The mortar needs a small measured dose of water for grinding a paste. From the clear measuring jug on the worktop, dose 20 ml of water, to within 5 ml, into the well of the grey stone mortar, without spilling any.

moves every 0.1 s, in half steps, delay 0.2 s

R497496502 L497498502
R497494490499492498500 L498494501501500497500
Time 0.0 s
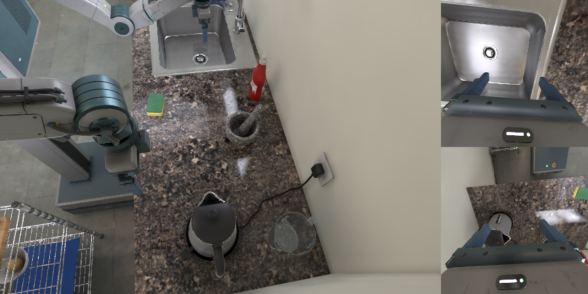C563 R462629304500600500483500599110e381543275 L490692496500600500517500401110e407670482

R493490472497480495500 L501486502501500493500
R494486453495468491500 L505472501500500488500
R491484440492462491500 L507458501503500485500
R495484434490458490500 L512442500503500480500
R496486433489456488500 L515430503503500477500
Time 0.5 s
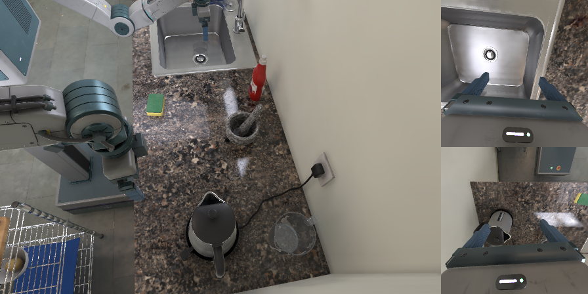C563 R462628298504600498468503595110e376550268 L491688496505600501517500401110e407671482

R501490437489456488500 L521420504504500475500
R505492440486456487500 L522412506504500475500
R508494438484458488500 L524404505504500475500
R513496438483458487500 L524400505504500475500
R515498437481460488500 L523400503504500475500
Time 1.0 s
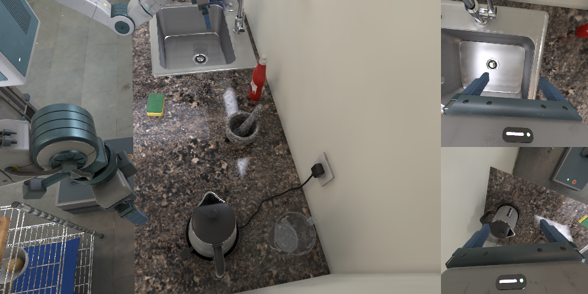C563 R463626283514599492440515578110e369568257 L496672497523597504517500401110e409668482

R519500436481460488500 L523400503505500476500
R522502442480464489500 L520404503505500476500
R524502449482468489500 L519408505504500479500
R523502459483472491500 L516420504504500482500
R521500468484476493500 L515430505503500485500
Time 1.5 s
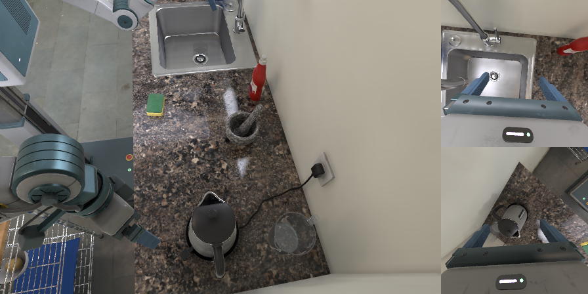C563 R468626270526595486422530555110e368591251 L501651497540592507517500401110e414662482

R518500476484480493500 L509446504502500487500
R518500478486482492500e522580502 L506458503501500490500
R520500482486480492500e542626509 L502474503
R525502488486480492500e552632514
R536504491482476492500e561616527
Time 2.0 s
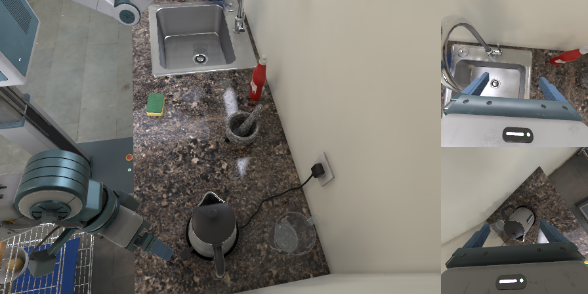C563 R473627264535592481416539538110e372606250 L504640497547588508517500401110e416657483

R546504497477474492500
R559502503472470491500
R573498507469468490500
R588496512466468492500
R600492522465470495500
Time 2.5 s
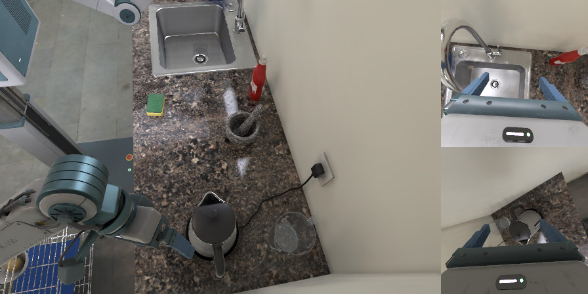C563 R485628262544586474414549513110e386629258 L504639497548588508517500401110e417657483

R607490531462472498500
R613488541461474499500
R615486549459476500500
R614484555457478501500
R608484556456482504500
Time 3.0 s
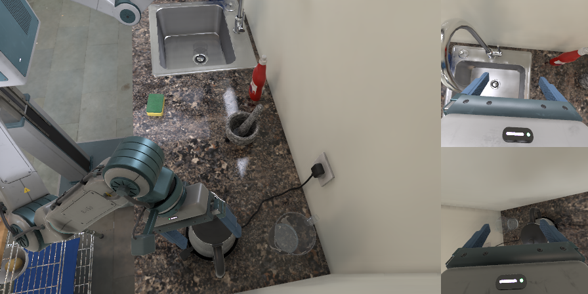C563 R508627268552577463415549481110e414647283 L504640497548588508517500401110e417657483

R602486555455484505500
R595492550455486505500
R589498544453486506500
R584506538453486506500
R580512535453486506500
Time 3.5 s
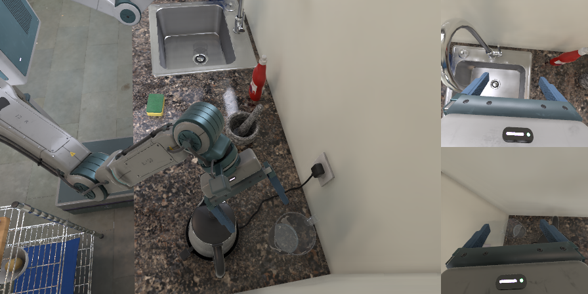C563 R531625279555564447417535457110e433650310 L504640497548588508517500401110e417657483

R576520533454486503500
R572526530455484502500
R567536529458482503500
R562542524460482502500
R553544520464484502500
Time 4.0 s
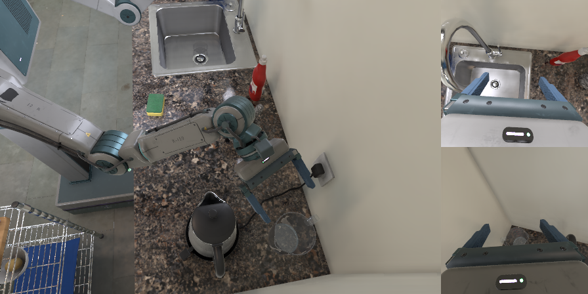C563 R548630286559547434422514440110e438651325 L504640497548588508517500401110e417657483

R542540517470486501500
R526526513480488502500
R511512507
hold
R497498502
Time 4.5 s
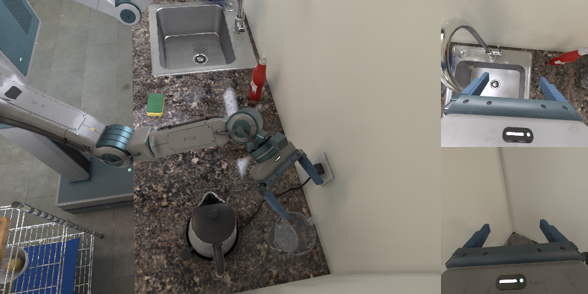C563 R557638289564535432427500431110e437654329 L504640497548588508517500401110e417657483

hold
hold
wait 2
R494494501 L497496502
R494492501 L495494503
R494492501
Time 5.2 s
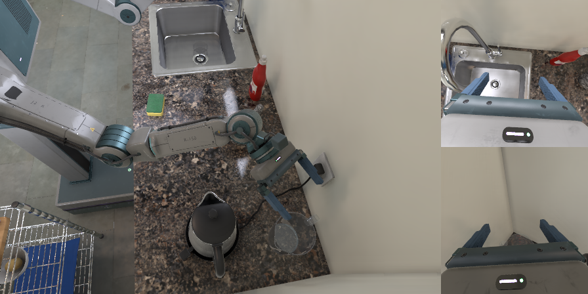C563 R557638289565535432428500431110e437654329 L504640497548588508517500401110e417657483

L495496503
hold
hold
R497498502 L497500502
R497506502e503506505 L497508502e500508500
R497518502e503518505 L496520500e502520499
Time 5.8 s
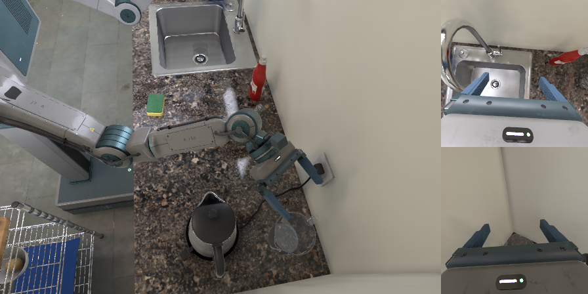C563 R557638289565535432428500431110e437654329 L504639498548588508517500401110e417657483

R497532502e503532505 L497534499e502534499
R497546502e502544503 L498546501e500544500
R498556501e500550504 L498558501e497554499
R497558502e500552504 L498560501e498556501
R497554502e502550503 L497556502e500554500
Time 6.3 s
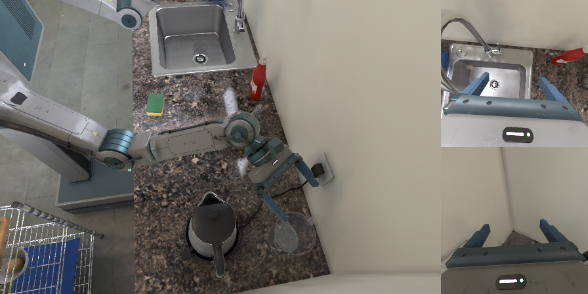C563 R557646289565535432428500431110e437662329 L504647497548588508517500401110e416665483

R497548502e502550503 L497550502e501550502
R496550500e502550503 L497552502e500552500
R496548500e503548505 L497550502e501550502
R497550502e502548503 L498550501e500550500
R498546501e505546504 L498546501e503548501
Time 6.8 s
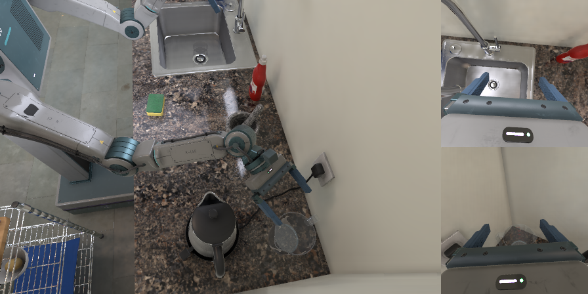C563 R556658289565535432428500431110e437674329 L504660498548588508517500401110e416677483

R497550502e503548505 L497550502e500552500
R497546502e505548504 L497548502e503550501
R497548502e502550503 L497550502e500552500
R497548502e505548504 L498550501e502552499
R497548502e502548503 L498550501e500552500
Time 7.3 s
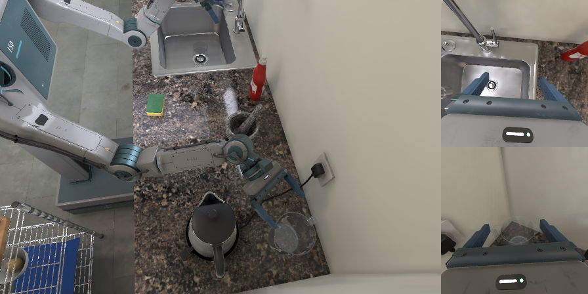C563 R556668289565535432428500431110e437683329 L504670498548588508517500401110e416686483

R498546501e504546502 L498548501e502548499
R497546499e504548502 L497548502e500550500
R496544500e505548504 L496546500e503548501
R496536500e506544503 L497538502e505544501
R497522502e505530504 L498524501e505530501
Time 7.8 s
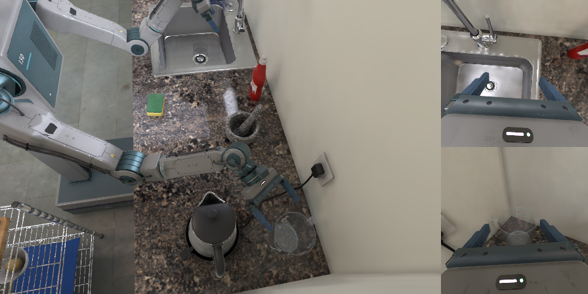C563 R557679289565535432428500431110e437694329 L504681498548588508517500401110e416697483

hold
hold
hold
hold
hold
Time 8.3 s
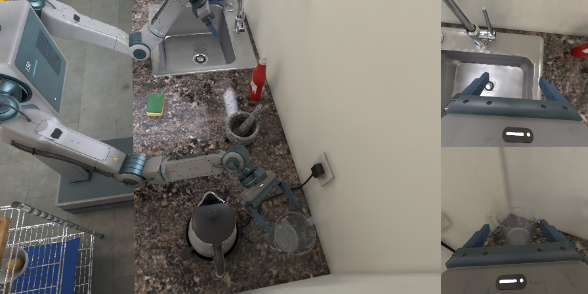C563 R556684289565535432428500431110e437700329 L504685498548588508517500401110e417703483

hold
R499510498
R498522497
R498540492499502498500
R500552491
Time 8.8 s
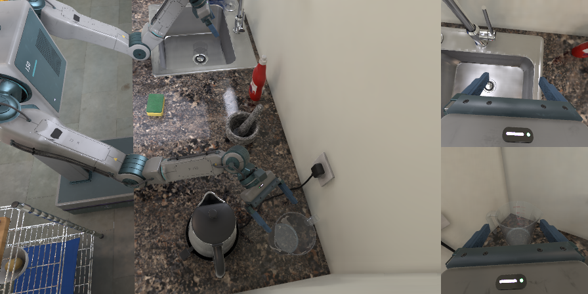C563 R557685289565535432428500431110e437701329 L504685498548588508517500401110e417703483

R500566488500502500500
R502574487500502500500
R504578486500502500500
R505576488
R507568489
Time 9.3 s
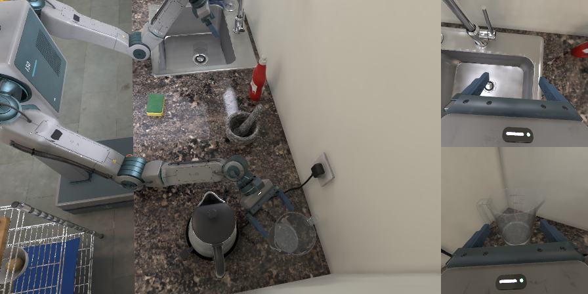C563 R557700286564534431427500432110e435705329 L504685498548588508517500401110e417703483

R507558489
R509548488 L497498502
R509538488
R507526489
R505518493
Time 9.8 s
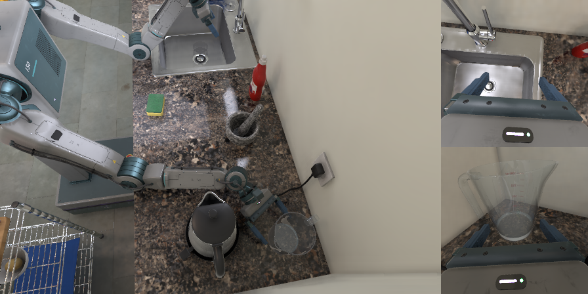C563 R560713283564534431427500432110e435705329 L504685498548588508517500401110e417703483

hold
R499502498
hold
hold
hold
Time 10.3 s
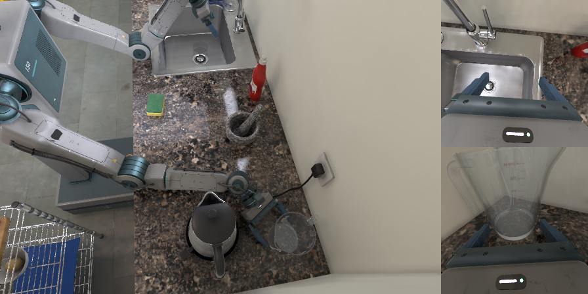C563 R561716282564534431427500432110e435703329 L504685498548588508517500401110e417703483

R507498492
R515500482
R519500477
R516500479
R513496483
R511496487
